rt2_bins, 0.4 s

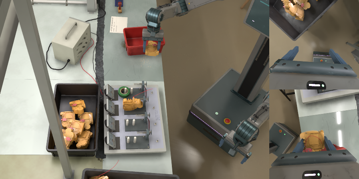R 542 -430 874, 20 18 -96, 67 -74 0, 64. L 724 239 847, 0 0 -100, 0 -100 0, 110. Camera 1576 324 2240, -46 -37 -81, -69 72 6

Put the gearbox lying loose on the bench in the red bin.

0 96 67 127 128 128 153 129 128 128 128 128 128 128 0
